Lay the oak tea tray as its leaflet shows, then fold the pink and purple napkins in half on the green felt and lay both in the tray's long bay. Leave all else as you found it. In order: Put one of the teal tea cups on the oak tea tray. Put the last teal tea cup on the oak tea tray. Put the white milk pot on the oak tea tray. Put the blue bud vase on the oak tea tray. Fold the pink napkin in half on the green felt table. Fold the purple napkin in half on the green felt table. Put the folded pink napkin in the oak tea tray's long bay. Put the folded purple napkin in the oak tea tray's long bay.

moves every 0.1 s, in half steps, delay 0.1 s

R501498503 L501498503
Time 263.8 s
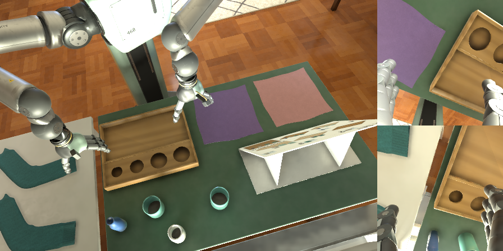C560 R392693332500600499579500561126t500425645i523574647m500574647r477574647e334594371 L487687377500600501421500439126t500576645i523426647m500426647r477426647e526595437

R501494503 L501496503
R498486504e503488499 L500486504e499490497
R498474504e502476496 L500474504e499476497
R500462504e503464497 L501464503e497464497
R501454503e503458497 L499456502e496460498
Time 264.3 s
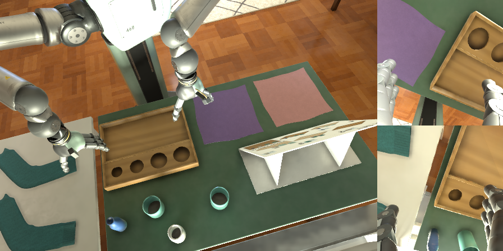C560 R392689332501600500579500561126t500425645i523574647m500574647r477574647e334591371 L487683377500600501421500439126t500576645i523426647m500426647r477426647e526592437

R499446502e504454502 L498446504e496454500
R499450502e502456501 L500448504e498458499
R500456504e503460497 L501456503e499462497
R501458503e503458497 L501460503e497462497
R499460502e503460497 L501462503e497462497
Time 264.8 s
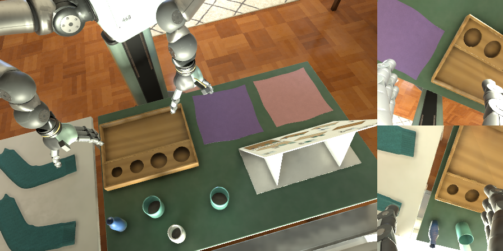C560 R393676332501600500579500561126t500425645i523574647m500574647r477574647e334579372 L487671377500600501421500439126t500576645i523426647m500426647r477426647e526580438

R498460504e503460497 L501460503e497462497
R500456504e503460497 L499458502e497460497
R501456503e503458497 L498456504e497460497
R501456503e503458497 L500456504e499460497
R498458504e503458497 L501458503e499462497
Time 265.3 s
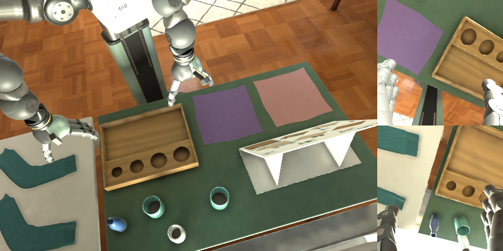C560 R393665332501600500579500561126t500425645i523574647m500574647r477574647e334568372 L487659377500600501421500439126t500576645i523426647m500426647r477426647e526569438

R500456504e503458497 L501458503e499460497
R500456504e503458497 L500458504e497460497
R499456502e503458497 L500458504e496460498
R499460502e503460497 L500460504e497462497
R500462504e504462495 L501462503e497464497
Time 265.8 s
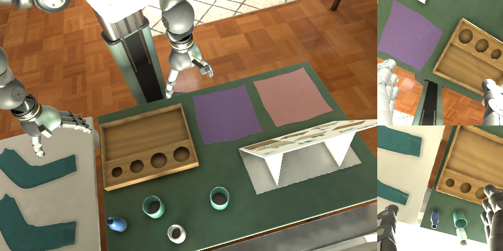C560 R392653332501600500579500561126t500425645i523574647m500574647r477574647e334556372 L487648377500600501421500439126t500576645i523426647m500426647r477426647e526557438

R500468504e504464495 L501468503e498466495
R501478503e505474493 L500478504e498476495
Re505488493
R500496504
hold
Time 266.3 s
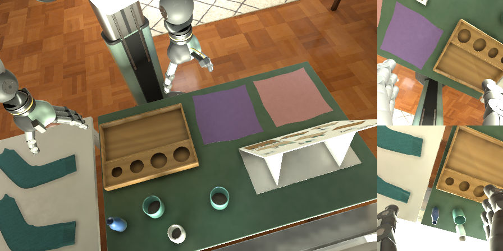C560 R393648332500600500579500561126t500425645i523574647m500574647r477574647e334549371 L487643377500600501421501439126t500576645i523426647m500426647r477426647e526550437

hold
hold
R493514512500488500500t500501500i500499500m500499500r500499500 L510506522500492500500t500498500i500502500m500502500r500502500e510494511
R484534522500474500500t500505500i500495500m500495500r500495500 L521516542500486500500t500495500i500505500m500505500r500505500e526492524
R481544529500466500500t500508500i500492500m500492500r500492500 L533522560498480499500t500492500i500508500m500508500r500508500e543500536
R480546531500464500500t500510500i500490500m500490500r500490500 L541528572500474500500t500490500i500510500m500510500r500510500e555510543
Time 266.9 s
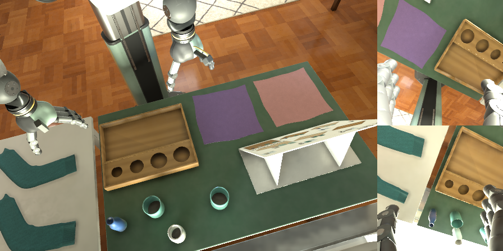C560 R391652334501600500573500568126t500426645i523572647m500572647r477572647e332551371 L489645381500600501424501435126t500573645i523429647m500429647r477429647e529549440

R478548530498464499500t500510499i500490499m500490499r500490499 L543532582499470502500t500490500i500510500m500510500r500510500
R478550530498464499500t500508499i500490499m500490499r500490499 L546536585500468500500t500491500i500510500m500510500r500510500
R478550532500464500500t500507500i500496500m500496500r500496500 L547536588500468500500t500493500i500511500m500511500r500511500
R478550530500464500500t500506500i500496500m500496500r500496500 L547536588500468500500t500494500i500511500m500511500r500511500
R477548529500462500500t500498501 L547536588500468500500t500494500i500511500m500511500r500511500
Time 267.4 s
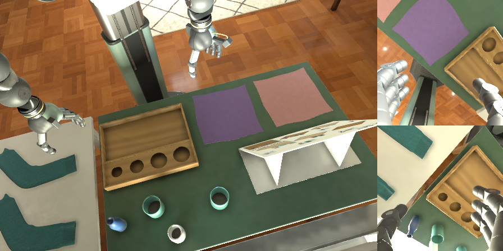C560 R385666342501600500546500589099t500440645i523557646m500557646r477557646e327558372 L501654402500600500445500416098t500560646i523444647m500444647r477444647e546554455

R477548529500462500500t500506502i500492501m500492501r500492501 L546536585502468501500t500493500i500510500m500510500r500510500
R478548530500464500500t500499499i500499500m500499500r500499500 L548536586502468501500t500492499i500504500m500504500r500504500e540524569
R478550532500464500500t500503499 L547536588500468500500t500491499i500504500m500504500r500504500
R478550532500464500500t500505500i500498500m500498500r500498500 L547536588500468500500t500491500
R478550530500464500500t500514500i500493500m500493500r500493500 L547538588500468500500t500497500i500504500m500504500r500504500
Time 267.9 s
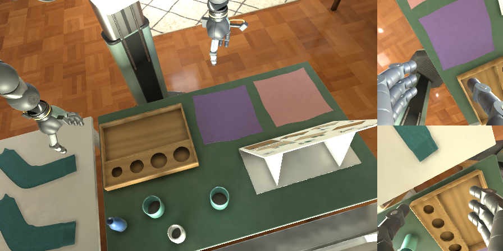C560 R379680349501600500512500599093t500442646i523553647m500553647r477553647e326561372 L514664425500600500473500404077t500551645i523456647m500456647r477456647e559561475

R479548528498464499500t500501500i500501500m500501500r500501500 L546536585501468498500t500501500i500501500m500501500r500501500
R477548529498464499500t500497499 L547536588501468498500t500499500
R479544528500466500500 L546536585500468500500t500498500i500501500m500501500r500501500
R481540524500470500500 L548538586500468500500t500489499i500505499m500505499r500505499
R489522515498482499500 L546536585500468500500t500499500i500499500m500499500r500499500
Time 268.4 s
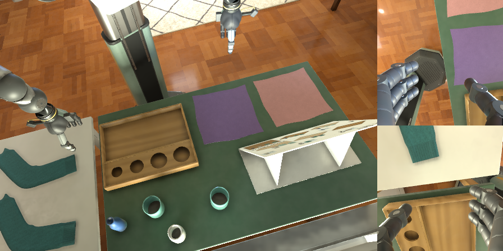C560 R373694356500600500478500598090t500445645i523553647m500553647r477553647e325566371 L527674449500600500504500400071t500547645i523459647m500459647r477459647e566572503

R497506507 L547536588500468500500t500499500i500499500m500499500r500499500
R498500504499500502500 L548536586501468498500i500497500m500497500r500497500
L546538585501468498500
L546536585500468500500
L546536585500468500500
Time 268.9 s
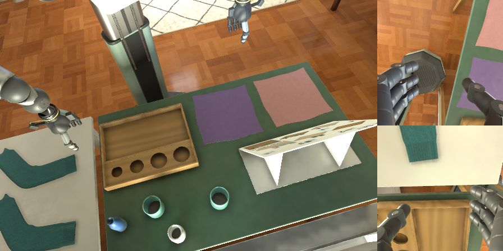C560 R372698358500600500470500595092t500444645i523554647m500554647r477554647e325568371 L540685472500600500534500406067t500544645i523458647m500458647r477458647e560584536

R499498502 L543534582501470498500
L542532575501472498500e453516569
L534526563501476498500e460508552
L525520548501482498500e472502536
L514510523498490499500
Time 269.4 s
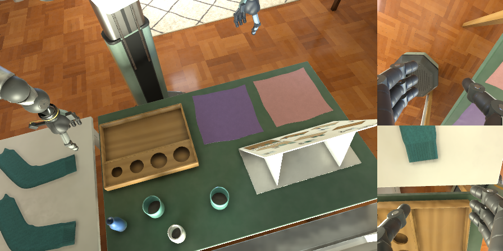C560 R372698358500600500470500596092t500444645i523554647m500554647r477554647e325568371 L551694493500600500558500418068t500544645i523458646m500458646r477458646e546591558

L503502508
hold
hold
hold
L499498502
R498498504
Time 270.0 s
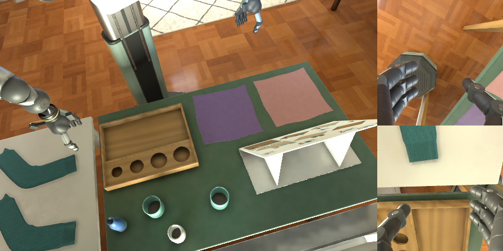C560 R372698358500600500470500596092t500444645i523554647m500554647r477554647e325568371 L553695495500600500561500421068t500544645i523458646m500458646r477458646e544591561

L497498501
L497498501
hold
hold
B503501500
B512506499
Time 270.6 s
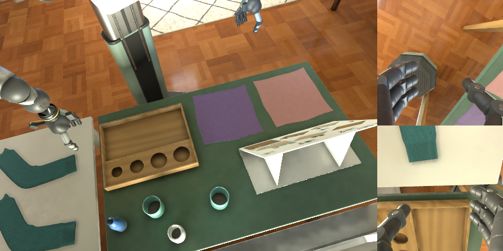C560 R372697358500600500470500596092t500444645i523554647m500554647r477554647e325568371 L553695495500600500561500421068t500544645i523458646m500458646r477458646e543591561

B524512497
B536517495
B545521494
L508504497502500501500 B552524494
B554525493
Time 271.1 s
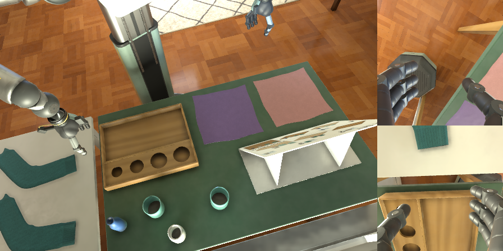C560 R384697352500600499472501596092t500444645i523554647m500554647r477554647e338568365 L567695487501600499560499420068t500544645i523458646m500458646r477458646e559591552

B555526493
B551524494
B544521495
B536517495
B524511497
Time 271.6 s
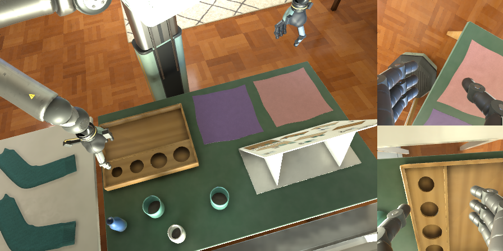C560 R410697338500600500474500597092t500444645i523554647m500554647r477554647e363568352 L596695468500600500558500419068t500544645i523458646m500458646r477458646e588591534

B512505498
hold
hold
hold
hold
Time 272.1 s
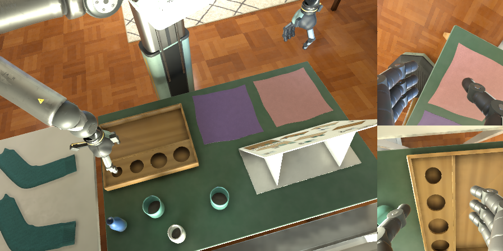C560 R414697335500600500475500597092t500444645i523554647m500554647r477554647e368567350 L601695465501600500558500418068t500544645i523458646m500458646r477458646e595591530

hold
hold
R499498502 L499498502
hold
hold
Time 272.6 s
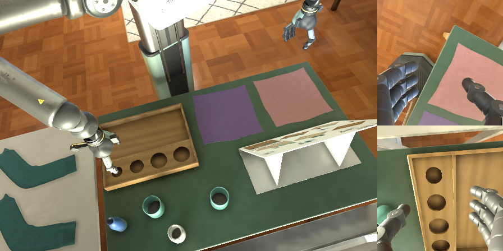C560 R415698335500600500475500597092t500444645i523554647m500554647r477554647e368568350 L602695464500600500558500418068t500544645i523458646m500458646r477458646e595591530

R513500484
R533502464
R547504446
R554506436
R558504431e509672504
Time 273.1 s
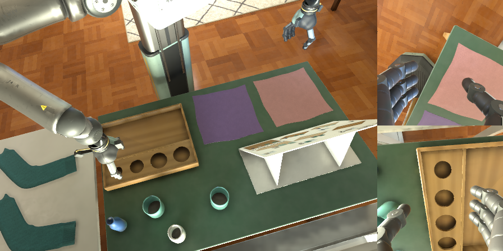C560 R421698328500600500475500597092t500444645i523554647m500554647r477554647e367580349 L602695464500600500558500418068t500544645i523458646m500458646r477458646e595591530

R561504430
R560504437e558608473
R554504445499498502500e559550460
R548500449e554514456
R550502445e557506455
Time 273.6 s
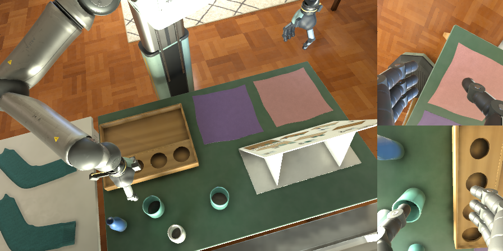C560 R436700310500600501475500597092t500444645i523554647m500554647r477554647e376612345 L602695464500600500558500418068t500544645i523458646m500458646r477458646e595591530

R556506435e569508451
R556514437e571510457
R541528455e555506469
R521530476e530506485
R506516492
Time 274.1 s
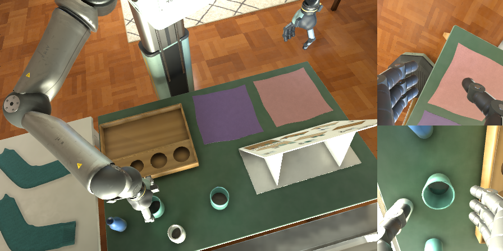C560 R450704295500600501475499597092t500444645i523554647m500554647r477554647e393614333 L602695464500600500558500418068t500544645i523458646m500458646r477458646e595591530

hold
hold
hold
R492514508e495496502
R486530513e489494504
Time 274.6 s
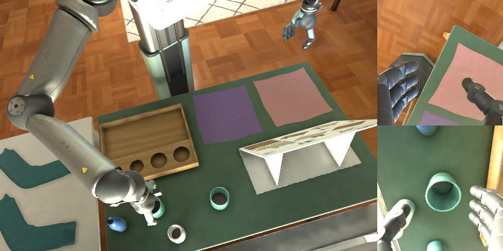C560 R451706293500600500475500597092t500444645i523554647m500554647r477554647e394615333 L602695464500600500558500418068t500544645i523458646m500458646r477458646e595591530

R487544510e496504505
R496550505
R499546502
R499534502
R499518502
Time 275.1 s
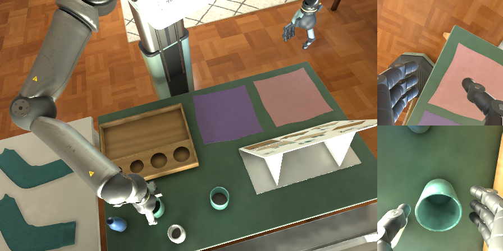C560 R449717295500600500475500597092t500444645i523554647m500554647r477554647e394617334 L602695464500600500558500418068t500544645i523458646m500458646r477458646e595591530

hold
hold
hold
Rt500504500i500499500m500499500r500499500
Rt500508500i500495500m500495500r500495500
Rt500506500
